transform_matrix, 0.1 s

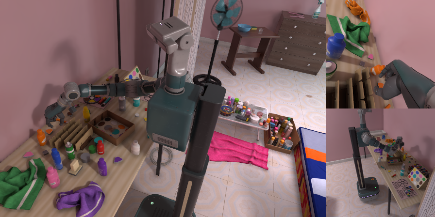R 646 40 127, 10 -10 -99, 68 74 0, 16, tips 15 25 125, 15 69 125, 6 43 74, -10 41 66, -21 39 60. Base. Camera -129 721 988, 23 -76 -61, -93 -35 9
matrix: -0.730 0.676 0.100 0.646 0.669 0.737 -0.096 0.040 -0.139 -0.003 -0.990 0.127; gripper: 0.016; thumb: 0.015 0.025 0.125; index: 0.015 0.069 0.125; middle: 0.006 0.043 0.074; ring: -0.010 0.041 0.066; little: -0.021 0.039 0.060
base: 0.000 0.000 0.000

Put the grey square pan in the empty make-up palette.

matrix: -0.833 0.541 0.117 0.653 0.535 0.841 -0.077 0.094 -0.140 -0.001 -0.990 0.114; thumb: 0.016 0.025 0.125; middle: 0.006 0.044 0.074; ring: -0.010 0.040 0.065
